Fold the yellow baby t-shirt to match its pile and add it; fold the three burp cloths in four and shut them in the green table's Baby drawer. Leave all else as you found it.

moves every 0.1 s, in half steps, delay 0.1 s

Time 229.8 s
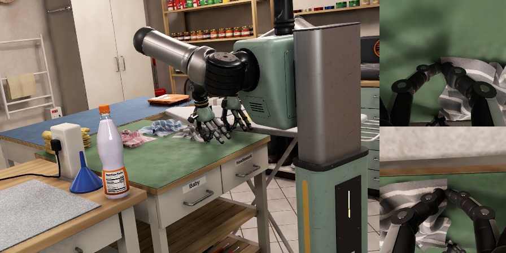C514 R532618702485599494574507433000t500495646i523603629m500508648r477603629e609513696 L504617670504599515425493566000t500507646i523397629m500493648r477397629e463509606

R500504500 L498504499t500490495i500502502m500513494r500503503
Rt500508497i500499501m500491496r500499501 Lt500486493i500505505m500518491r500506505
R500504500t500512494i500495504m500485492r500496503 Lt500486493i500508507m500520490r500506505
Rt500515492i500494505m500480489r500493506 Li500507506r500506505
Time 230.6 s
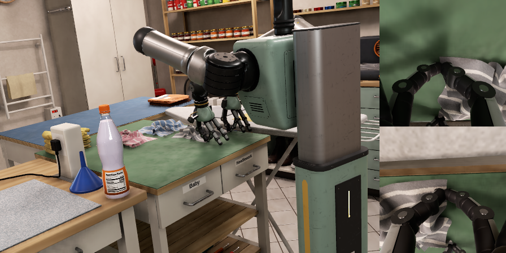C514 R532618702486599494574507433000t500496646i523595636m500507647r477594636e609513696 L504617670504599515425493566000t500505646i523410639m500493648r477408638e463509606

R501504498i500494504
Lr500503502
Ri500496503 Lr500503502
Ri500496503
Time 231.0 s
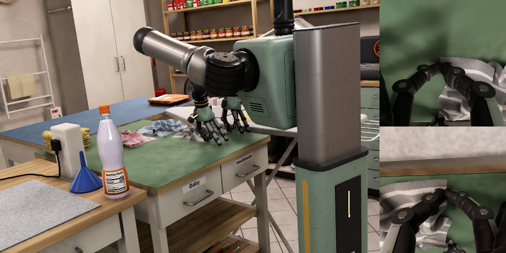C514 R532618702485599494574507433000t500496646i523589640m500507647r477587642e609513696 L504617670504599515425493566000t500505646i523411640m500493648r477412641e463509606

Ri500497502 Lr500501500
Ri500501500
Lr500501500
Lr500504502
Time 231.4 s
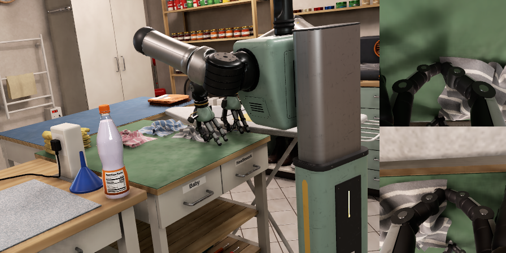C514 R532618702486599494574507433000t500496646i523588641m500507647r477586642e609513696 L504617670504599515425493566000t500505646i523411640m500493648r477414641e463509606

Ri500499500 Lr500505503
Ri500497502 Lr500505502
R501502498i500496502
Ri500495503
R501504498i500497502 Lr500502501
